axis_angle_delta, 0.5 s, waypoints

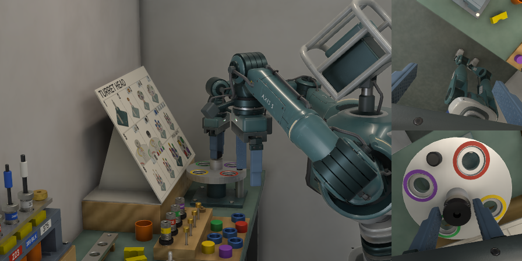R 451 -378 1137, 1 0 -100, 21 98 0, 47. L 279 320 1293, -1 0 -100, 34 -94 0, 110. Base. Camera 152 1551 1670, 18 -96 -23, -98 -18 -1

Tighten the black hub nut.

right position: 0.0 0.0 0.0; rotation: -0.01 0.01 1.00 69.8
left position: 0.0 0.0 0.0
